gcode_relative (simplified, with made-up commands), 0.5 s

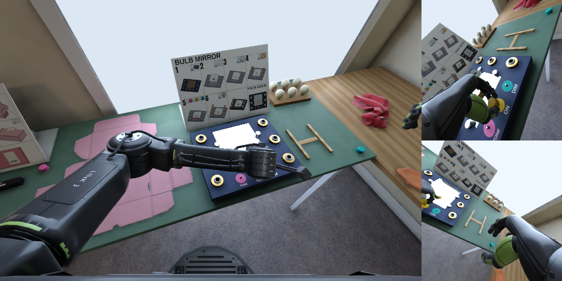R 357 -484 303, -1 1 -100, 98 19 -1, 45, tips 15 17 124, 24 77 125, 6 77 125, -10 40 66, -21 39 59. L 400 -167 68, 0 -2 -100, -95 31 0, 18, tips 15 -29 124, 23 -61 125, 6 -63 125, -10 -43 56, -22 -42 51. Base. Head 0 52. Camera 97 -4 609, 62 0 -78, 0 -100 0

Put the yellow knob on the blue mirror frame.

T2 G91 G1 X0.7 Y-0.3 Z-18.4 A-0.8 B0.0 C0.0 S3.3
